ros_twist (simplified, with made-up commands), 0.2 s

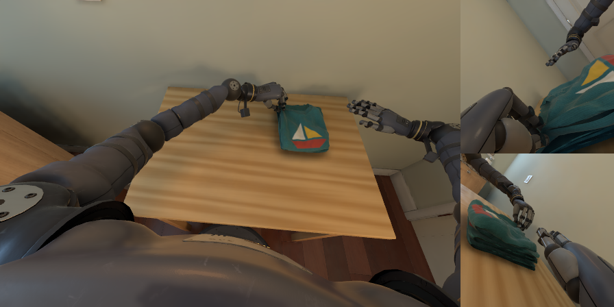R 604 -363 825, 21 55 -81, 28 76 59, 28, tips 55 104 74, 27 143 97, 4 150 106, -18 145 98, -40 123 85. L 636 -73 839, 20 -54 -82, -30 76 -58, 1, tips 16 -35 125, 21 -52 126, 4 -50 127, -13 -47 122, -28 -49 109. Camera 115 14 1341, 48 11 -87, 22 -98 0

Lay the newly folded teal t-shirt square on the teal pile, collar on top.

right_twist: {linear: {x: 0.000, y: 0.000, z: 0.000}, angular: {x: 0.00, y: 0.00, z: 0.00}}
right_gripper: {position: 0.028}
right_thumb: {thumb_x: 0.000, thumb_y: 0.000, thumb_z: 0.000}
right_index: {index_x: 0.000, index_y: 0.000, index_z: 0.000}
right_middle: {middle_x: 0.000, middle_y: 0.000, middle_z: 0.000}
right_ring: {ring_x: 0.000, ring_y: 0.000, ring_z: 0.000}
right_little: {little_x: 0.000, little_y: 0.000, little_z: 0.000}
left_twist: {linear: {x: 0.009, y: 0.000, z: 0.004}, angular: {x: 0.00, y: 0.00, z: 0.00}}
left_gripper: {position: 0.000}
left_thumb: {thumb_x: 0.000, thumb_y: 0.000, thumb_z: 0.000}
left_index: {index_x: 0.000, index_y: 0.000, index_z: 0.000}
left_middle: {middle_x: 0.000, middle_y: 0.000, middle_z: 0.000}
left_ring: {ring_x: 0.000, ring_y: 0.000, ring_z: 0.000}
left_little: {little_x: 0.000, little_y: 0.000, little_z: 0.000}
